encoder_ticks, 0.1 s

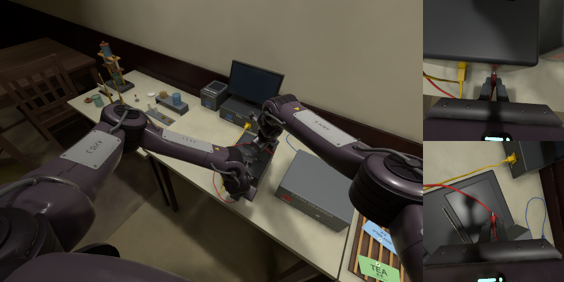R joints 82 -8 -100 36 -61 -15 71, 674 40 161, 41 1 -91, 81 -47 35, 11. L joints 74 26 -109 91 -47 -34 137, 510 66 52, 40 -6 -91, -17 -99 -1, 11. Torso joints 823. Base. Camera 124 33 735, 63 27 -73, 39 -92 0
2980,1952,915,2461,1354,1883,2860,11,2885,2349,806,3088,1510,1658,3606,11,823,0,0,2048

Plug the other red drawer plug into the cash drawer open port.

2965,1940,907,2433,1368,1891,2847,0,2885,2341,810,3068,1515,1670,3595,0,822,0,0,2048
